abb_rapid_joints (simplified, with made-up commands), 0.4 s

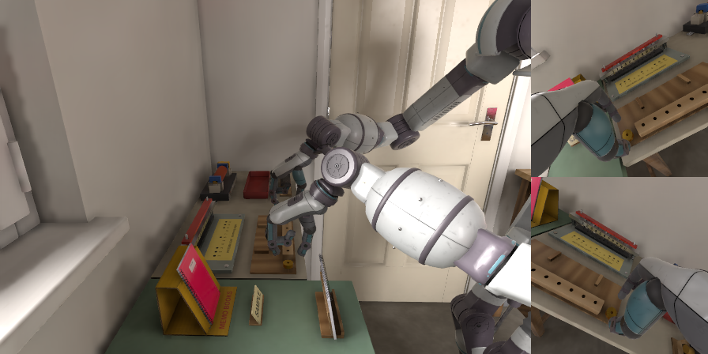R joints 39 39 -40 109 24 -71 46, 669 -174 57, 0 8 -100, 100 1 0, 24, tips 22 27 153, 22 89 155, 8 54 93. L joints 37 30 -39 109 16 -77 46, 665 102 56, 1 -8 -100, -100 0 -1, 24, tips 21 -27 153, 22 -89 155, 9 -55 93. Torso joints 542. Base. Camera 672 771 485, 6 -94 -34, -100 -6 -2
T_ROB_R: MoveAbsJ [38.9,39.4,-40.3,109.0,24.3,-71.4,46.1], v10, fine, tool0;
T_ROB_R: g_MoveTo 24.3;
T_ROB_R: Set_thumb [21.5,26.5,152.9];
T_ROB_R: Set_index [22.4,88.5,154.7];
T_ROB_R: Set_middle [8.3,54.0,93.0];
T_ROB_L: MoveAbsJ [37.3,29.8,-39.0,109.2,16.1,-77.4,46.1], v10, fine, tool0;
T_ROB_L: g_MoveTo 24.4;
T_ROB_L: Set_thumb [21.4,-27.0,153.1];
T_ROB_L: Set_index [22.3,-89.1,154.6];
T_ROB_L: Set_middle [8.8,-54.6,92.9];
Set_torso [541.6];
Set_base [0.0,0.0,0.0];

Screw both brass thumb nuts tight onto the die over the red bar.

T_ROB_R: MoveAbsJ [38.1,39.2,-41.4,107.2,23.1,-68.8,46.6], v80, fine, tool0;
T_ROB_R: g_MoveTo 21.0;
T_ROB_R: Set_thumb [21.6,28.2,153.4];
T_ROB_R: Set_index [22.4,85.9,154.6];
T_ROB_R: Set_middle [8.3,55.0,93.0];
T_ROB_L: MoveAbsJ [36.1,29.4,-39.5,107.3,14.9,-74.8,46.1], v80, fine, tool0;
T_ROB_L: g_MoveTo 19.7;
T_ROB_L: Set_thumb [21.4,-31.0,152.6];
T_ROB_L: Set_index [22.3,-86.6,154.6];
T_ROB_L: Set_middle [7.8,-54.6,92.9];
Set_base [0.0,-0.1,0.0];
